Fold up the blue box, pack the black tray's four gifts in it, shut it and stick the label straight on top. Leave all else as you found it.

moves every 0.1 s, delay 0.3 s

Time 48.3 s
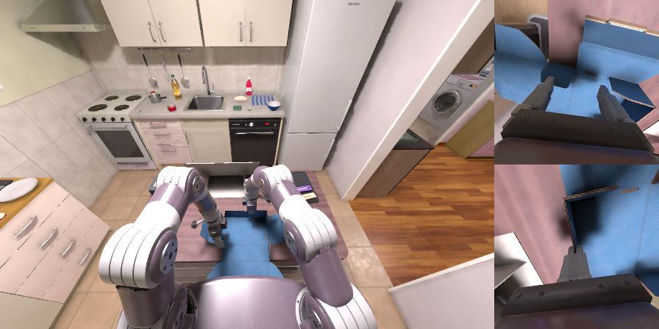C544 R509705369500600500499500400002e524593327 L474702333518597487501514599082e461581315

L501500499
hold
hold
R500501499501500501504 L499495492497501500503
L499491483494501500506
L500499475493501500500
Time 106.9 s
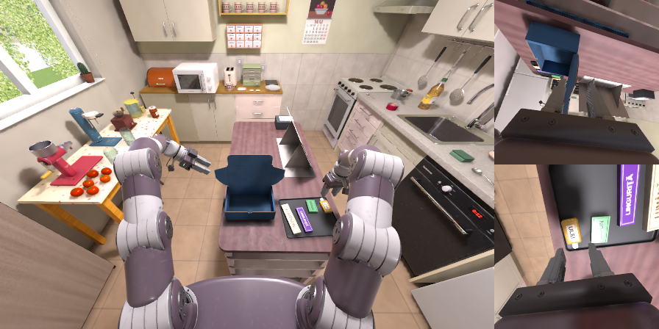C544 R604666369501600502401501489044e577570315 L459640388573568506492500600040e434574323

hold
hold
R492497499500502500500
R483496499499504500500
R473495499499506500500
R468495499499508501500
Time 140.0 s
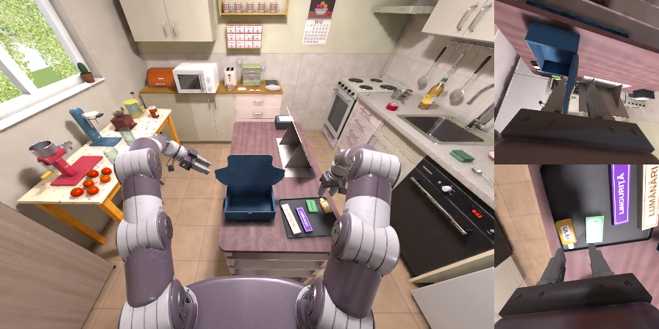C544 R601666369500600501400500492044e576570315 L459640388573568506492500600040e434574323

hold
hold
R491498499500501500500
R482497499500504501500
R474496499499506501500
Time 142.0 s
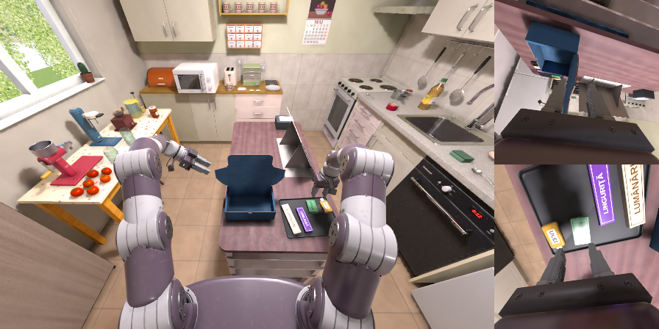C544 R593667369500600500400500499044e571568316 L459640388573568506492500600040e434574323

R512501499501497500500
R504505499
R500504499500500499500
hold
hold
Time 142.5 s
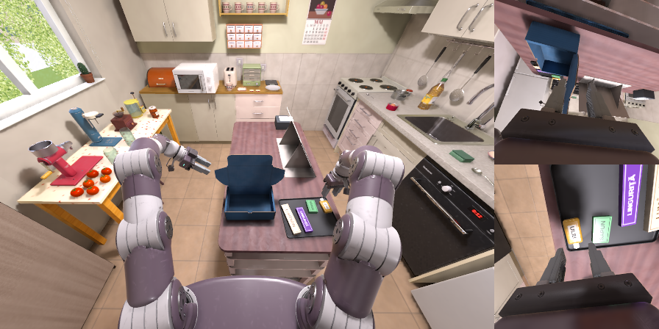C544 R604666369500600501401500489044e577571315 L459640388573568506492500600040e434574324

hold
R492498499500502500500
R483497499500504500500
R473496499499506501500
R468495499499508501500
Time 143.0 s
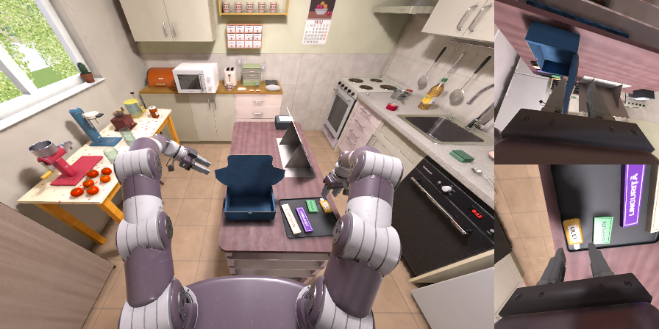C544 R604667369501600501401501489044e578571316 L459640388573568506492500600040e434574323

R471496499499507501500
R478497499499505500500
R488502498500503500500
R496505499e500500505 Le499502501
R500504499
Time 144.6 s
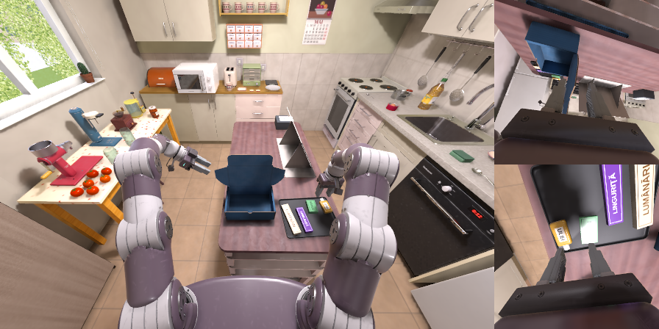C544 R598666369500600501400500494044e575568316 L459640388573568506492500600040e434574323

R500504499
R500501499
hold
hold
R491498499500502500500
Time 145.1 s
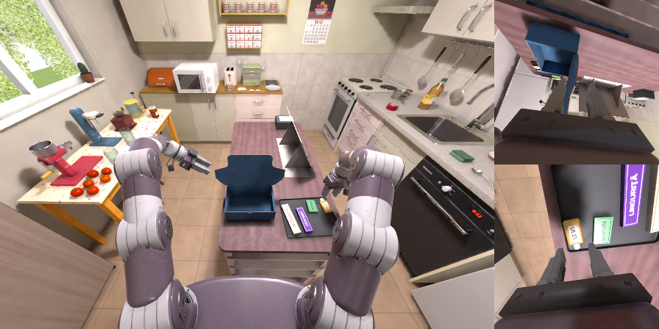C544 R604667368500600501401501489044e578570316 L459640388573568506492500600040e434574323

R482497499500504500500
R473496499499506500500
R469495499499507501500
R471495499499507501500
R477497499499506501500
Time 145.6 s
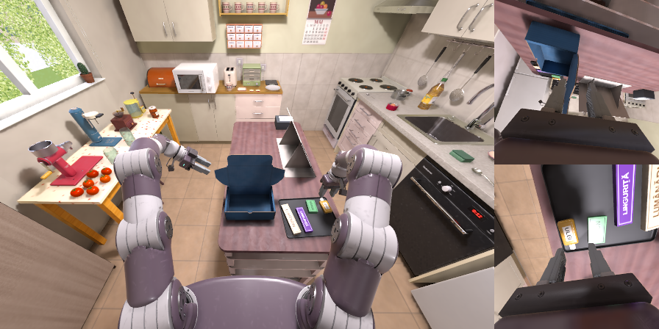C544 R599667369501600501400501493044e576569316 L459640388573568506492500600040e434574323

R487502499
R496505499
R500504499
hold
hold
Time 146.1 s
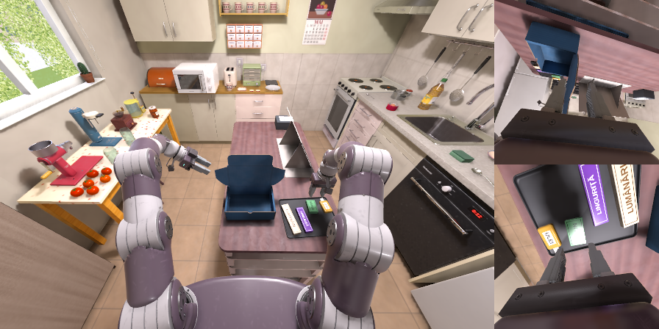C544 R588667369500600500400500503044e570567316 L459640388573568506492500600040e434574324

hold
R508498499501498500500
R517497499501496499500
R526496499501494499500
R531496499501492500500
R529496499501493500500
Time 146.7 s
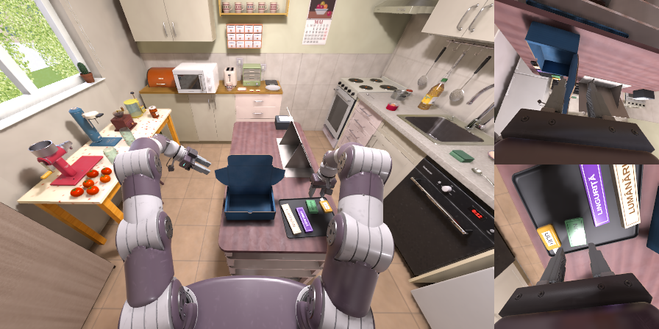C544 R589667369500600500400500501044e570567316 L459640388573568506492500600040e434574323

R522497499501495499500
R512501499500497499500
R503505499
R500504499
hold
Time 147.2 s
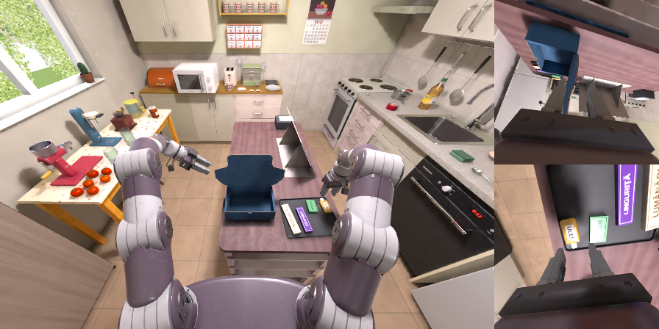C544 R603666369500600501400500490044e577569315 L459640388573568506492500600040e434574323

hold
R491498499500502500500
R482497499500504500500
R474496499500506500500
R469495499499508501500
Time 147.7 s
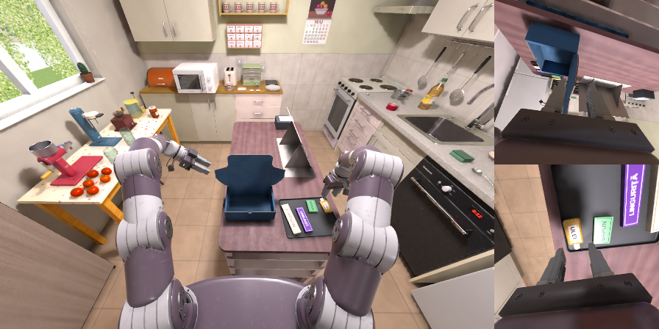C544 R604667369501600501401501489044e578571316 L459640388573568506492500600040e434574323

R471495499499507501500
R477497499499505501500
R488502499500503500500
R496506498
hold
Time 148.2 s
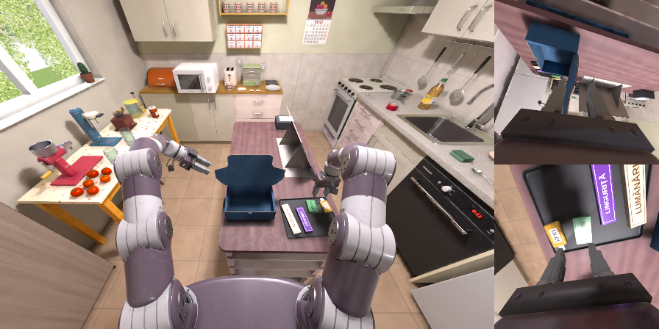C544 R591666369500600500400500500044e571567316 L459640388573568506492500600040e434574323

R500501499
hold
hold
R508498499500498500500
R518497499500496500500
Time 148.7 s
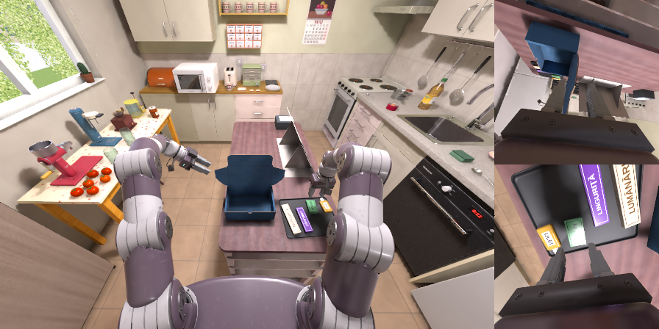C544 R588668369500600500400500503044e569567316 L459640388573568506492500600040e434574323

R527496499501494500500
R531495499501492500500
R529495499501493499500
R522497499501495499500
R512501499
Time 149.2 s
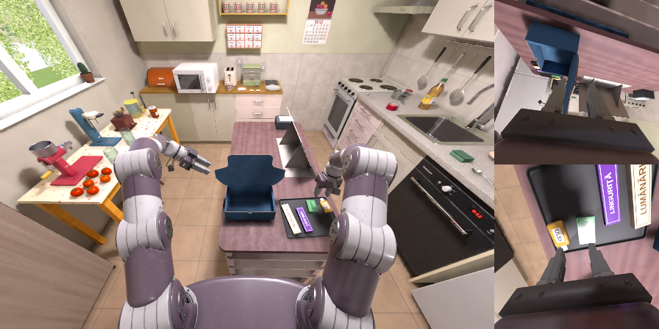C544 R596666369500600501400500496044e573568316 L459640388573568506492500600040e434574323

R504505499
R500504499
R499501499
hold
R499499499500499500500
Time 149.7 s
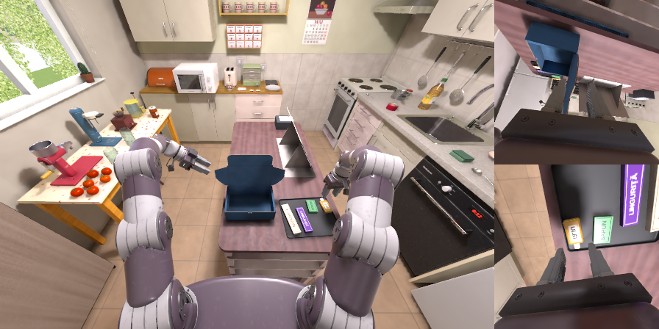C544 R604667369501600501401501489044e578570316 L459640388573568506492500600040e434574323

R500499499
hold
R498499499500501500500
R491498499500502500500
R483497498500504500500
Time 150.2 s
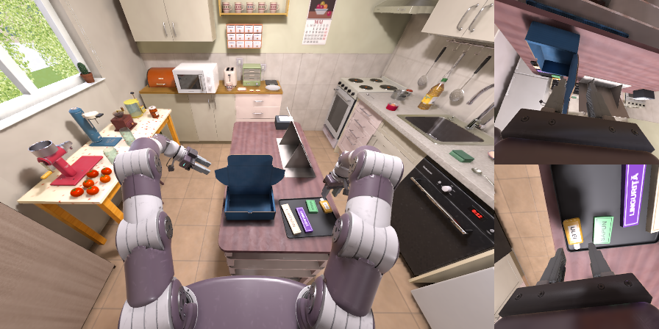C544 R604667369501600501401501489044e578571316 L459640388573568506492500600040e434574323

R474496498499506500500
R469495499499507501500
R471495499499506501500
R477497499500505501500
R487501499
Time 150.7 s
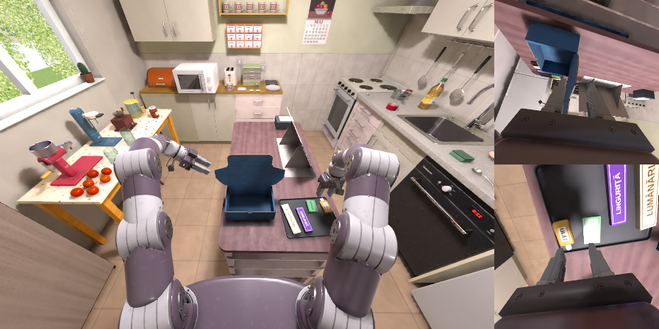C544 R596666369501600500400501496044e574569316 L459640388573568506492500600040e434574324

R496505498
R500504499
R501501499500500500500
hold
hold
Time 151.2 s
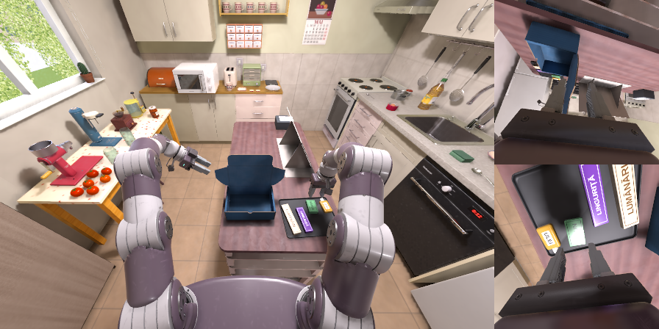C544 R588667369500600500400500501044e569567316 L459640388573568506492500600040e434574324

R508498499500498500500
R517498499500496500500
R527497499501494500500
R532496500501493499500
R529495500501494499500
R522497499501495499500
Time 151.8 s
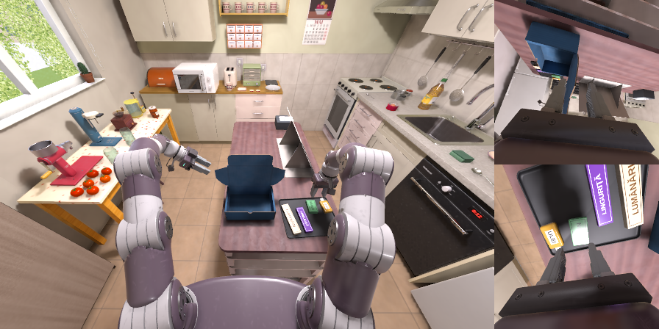C544 R592667369500600500400500499044e572568316 L459640388573568506492500600040e434574324

R513501499
R504505499
R500504499
R499501499
hold
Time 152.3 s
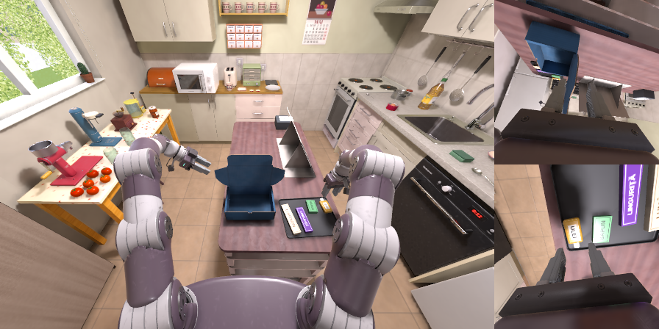C544 R604666369500600501401501489044e578570316 L459640388573568506492500600040e434574324

hold
R492498499500502500500
R482497499499504500500
R473496499499506501500
R468495499499508501500
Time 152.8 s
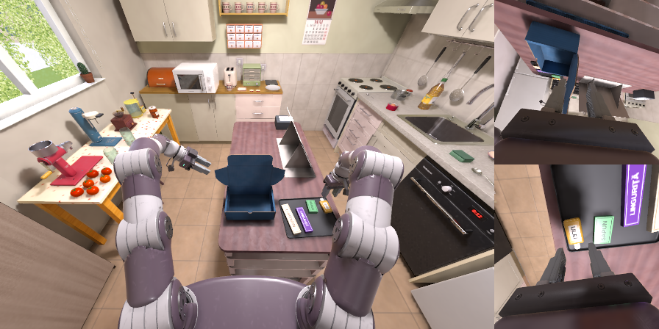C544 R604667369501600501401501489044e578571316 L459640388573568506492500600040e434574323

R470495498499507501500
R477496499500505500500
R487502499500503500500
R496505499
R500505499
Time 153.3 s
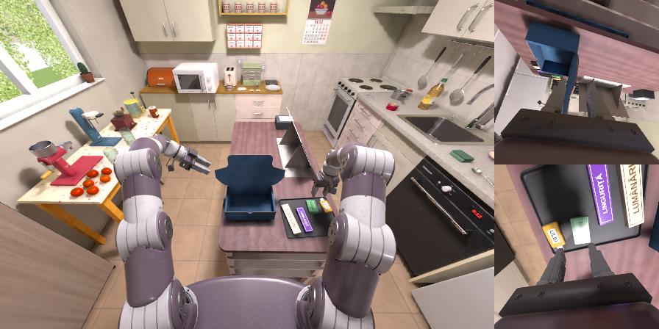C544 R590666369500600500400500501044e571567316 L459640388573568506492500600040e434574323

hold
hold
hold
R508498498500498500500
R517497499501496500500
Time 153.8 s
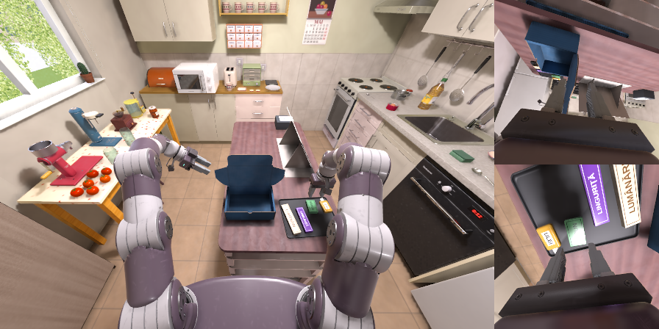C544 R588668369500600500400500503044e569568317 L459640388573568506492500600040e434574323

R526496499501494500500
R531495498501493500500
R529495498501493499500
R522496499501494499500
R512501499
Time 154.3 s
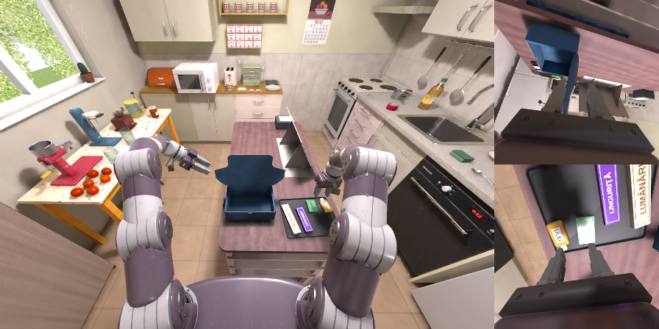C544 R596667369500600500400500496044e573568316 L459640388573568506492500600040e434574323

R504505499
R500504499
hold
hold
hold
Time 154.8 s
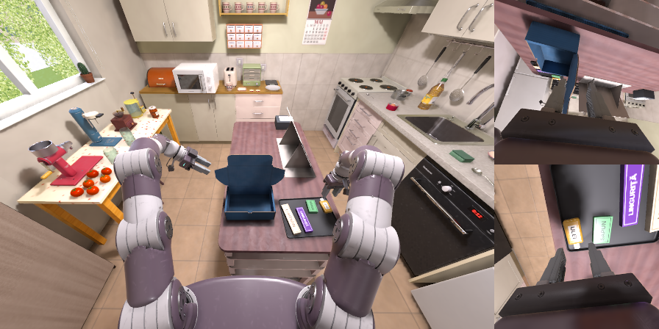C544 R604667369500600501401501489044e578570316 L459640388573568506492500600040e434574323

R492499499500502500500
R483498499499504500500
R473496499499506500500
R468495499499507501500
R471495499500507501500
R477497499500506501500
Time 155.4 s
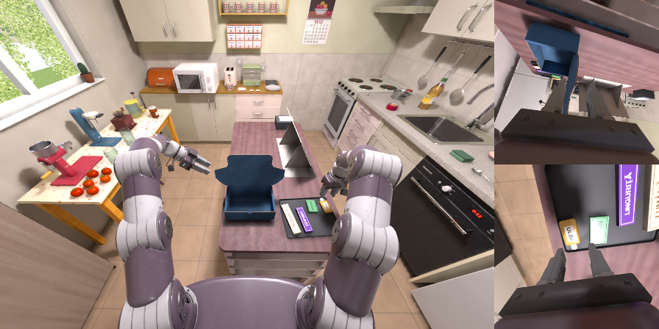C544 R600667369501600501400501492044e576570316 L459640388573568506492500600040e434574323

R487502499
R496505499
R500504499
R501501499500500500500
hold
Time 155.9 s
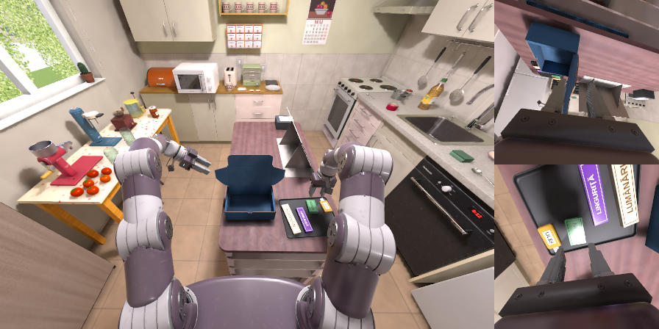C544 R588666369500600500400500503044e569567316 L459640388573568506492500600040e434574324

hold
R508498499500498500500
R517497499501496500500
R527496498501494500500
R532496498501492499500
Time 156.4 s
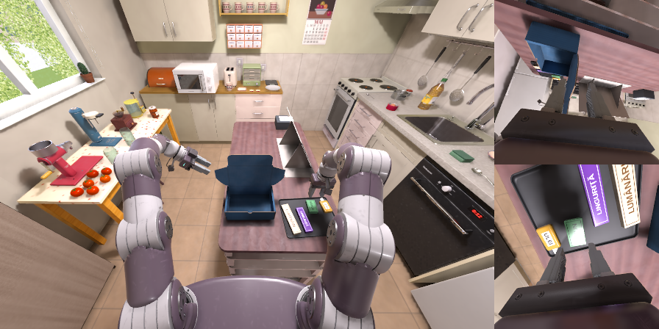C544 R588667369500600500400500502044e569567316 L459640388573568506492500600040e434574324

R529496498501493499500
R522497499501494499500
R512501499
R504505499
R500504499
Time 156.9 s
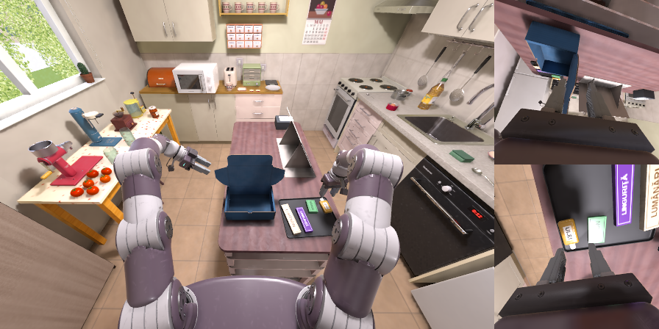C544 R602666368500600501400500491044e576569315 L459640388573568506492500600040e434574323

hold
hold
hold
R492498499500502500500
R483497499499504500500
R473495499499506500500
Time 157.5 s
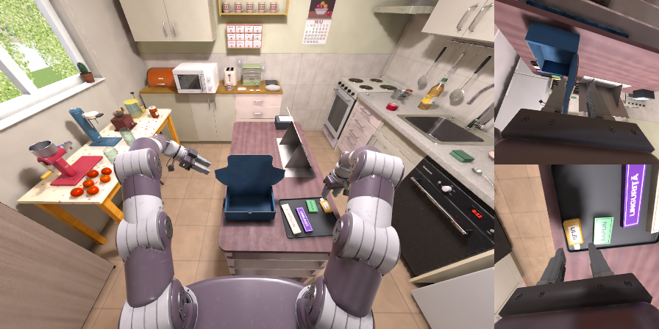C544 R604668368501600501401501489044e578571316 L459640388573568506492500600040e434574323

R468495499499508501500
R470495499499507501500
R477497499500505501500
R488501500500503501500
R496505499
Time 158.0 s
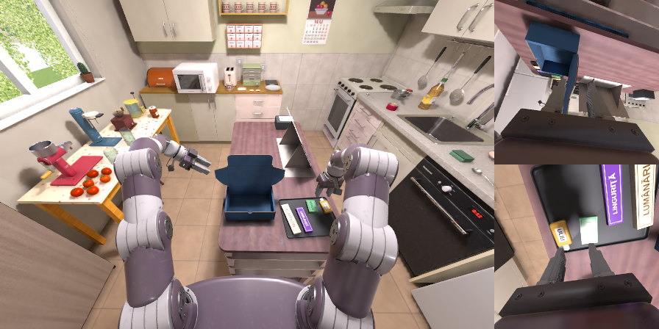C544 R594666369501600500400501498044e572568316 L459640388573568506492500600040e434574323

R500505499
hold
hold
hold
R508498499500498500500
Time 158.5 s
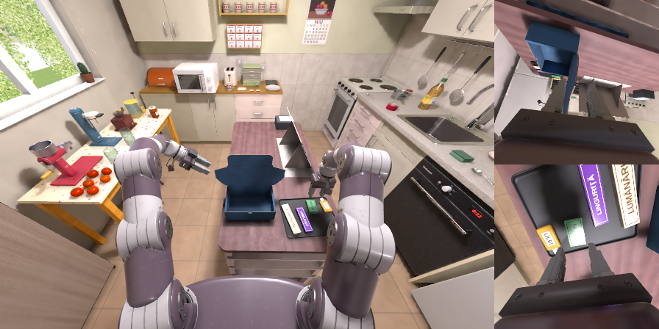C544 R588667369500600500400500503044e569567316 L459640388573568506492500600040e434574323

R517497499501496499500
R526496499501494499500
R530495499501493500500
R528495498501493500500
R522497498501495499500
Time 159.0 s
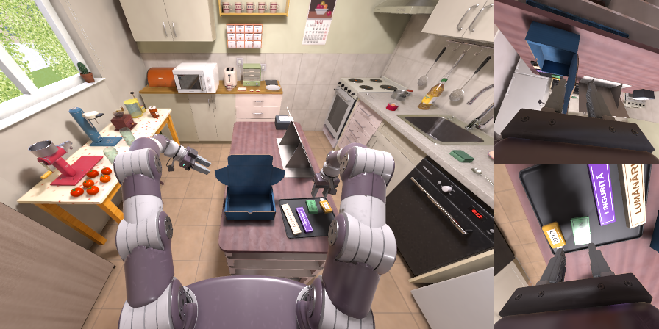C544 R593667369500600500400500499044e571568316 L459640388573568506492500600040e434574323

R513501499500497499500
R504505499
R500504499
hold
hold
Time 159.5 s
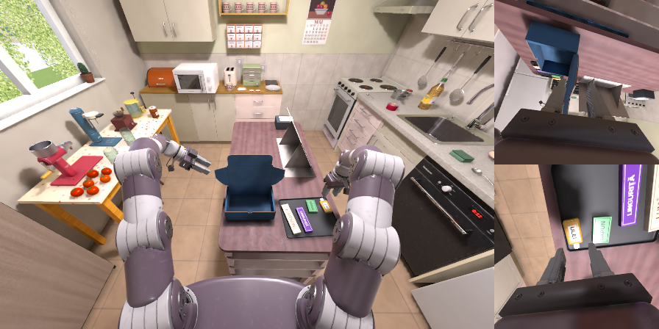C544 R604666369500600501401500489044e577570316 L459640388573568506492500600040e434574324

hold
R492498499500502500500
R483497500500504500500
R473496500500506500500
R468496499499508501500
R471496499499507501500
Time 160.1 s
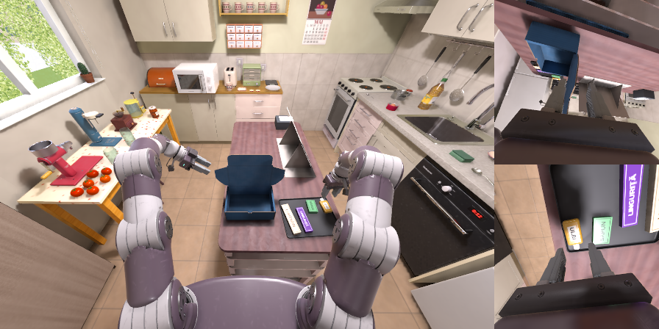C544 R603667368501600501400501490044e577570316 L459640388573568506492500600040e434574324

R477497499499505501500
R488501499
R496506498500501500500
hold
R500501499
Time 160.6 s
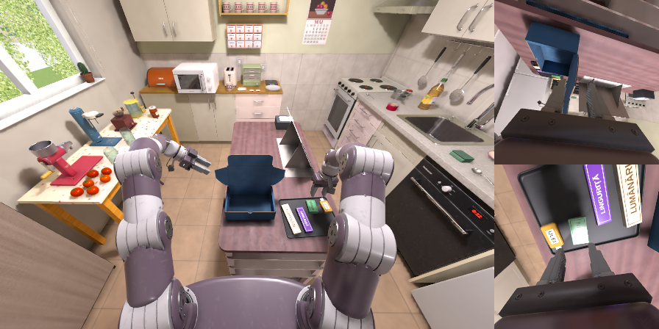C544 R589666369500600500400500502044e570567316 L459640388573568506492500600040e434574323

hold
hold
R508498499500498500500
R517497499501496500500
R527496499501494500500
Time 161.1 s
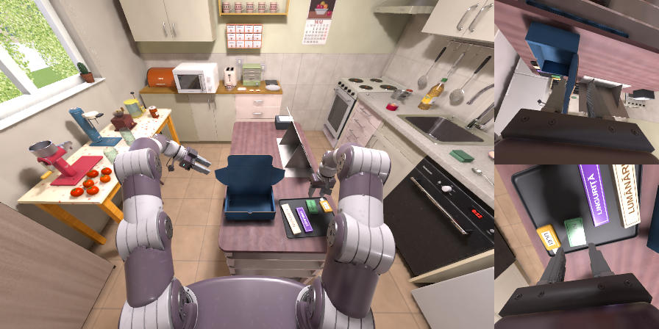C544 R588667369500600500400500503044e569568316 L459640388573568506492500600040e434574323

R531495499501493500500
R529496499501493499500
R523497499501494499500
R512501499
R504505499
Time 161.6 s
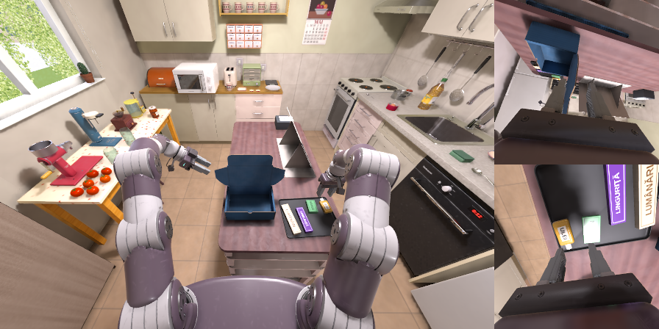C544 R599666369500600501400500493044e574569316 L459640388573568506492500600040e434574323

R500504499
hold
hold
hold
R492498499500502500500
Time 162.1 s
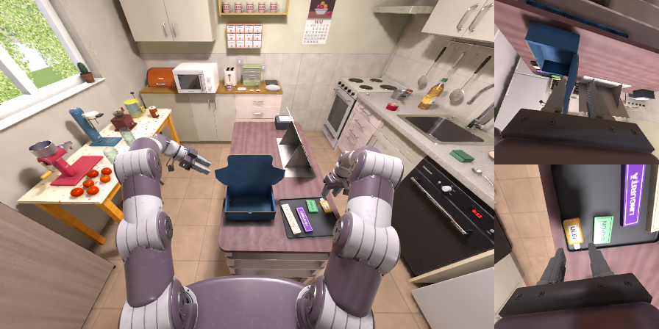C544 R604667369500600501401501489044e578571316 L459640388573568506492500600040e434574323

R482497499500504500500
R473496499499506500500
R468496498499507501500
R471495499499507501500
R477497499499505501500
R487501499
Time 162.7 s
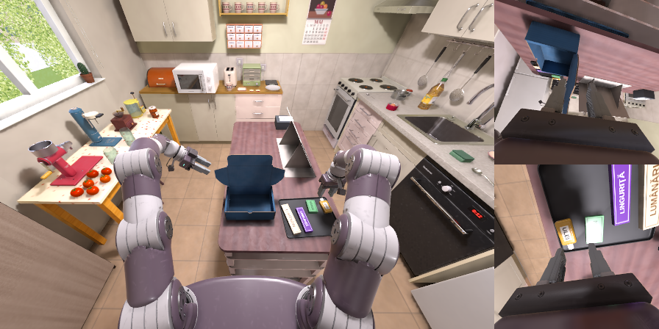C544 R597667369501600501400501495044e574569316 L459640388573568506492500600040e434574323

R496506499500501500500
R500505499
hold
hold
R508498498500498500500
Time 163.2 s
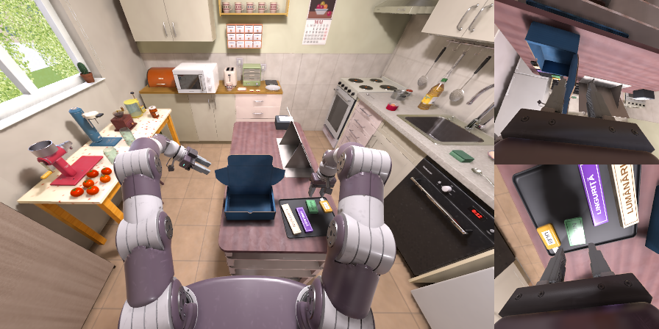C544 R588667369500600500400500502044e569567316 L459640388573568506492500600040e434574324

R517497498501496500500
R526496498501494500500
R531495499501493500500
R529495499501493499500
R523497498501494499500
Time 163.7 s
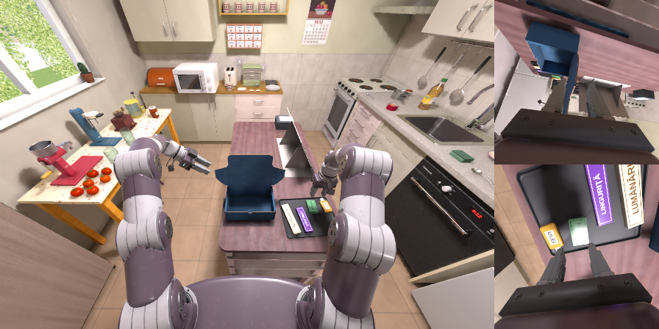C544 R591667369500600500400500500044e571568316 L459640388573568506492500600040e434574323

R512501498
R504505499
R500505499
hold
hold
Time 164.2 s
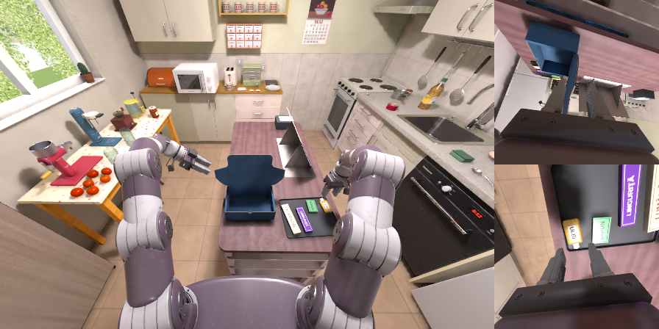C544 R604666368500600501401500489044e577570315 L459640388573568506492500600040e434574324

hold
R492498499500502500500
R483497500500504500500
R473495500499506500500
R469494499499507501500
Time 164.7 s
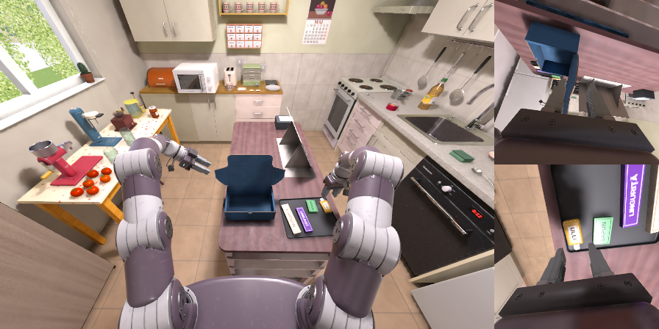C544 R604667368501600501401501490044e578571316 L459640388573568506492500600040e434574323

R471495499499507501500
R477497499499506501500
R488502500
R496506499
hold
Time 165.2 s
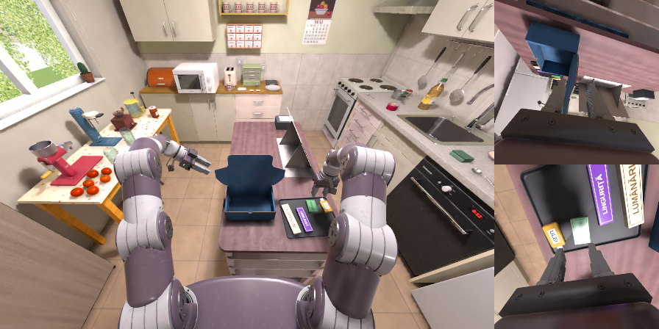C544 R590666369500600500400500501044e571567316 L459640388573568506492500600040e434574324

hold
R500499499
hold
R502499499
R508498499501498500500
R516497499501496500500
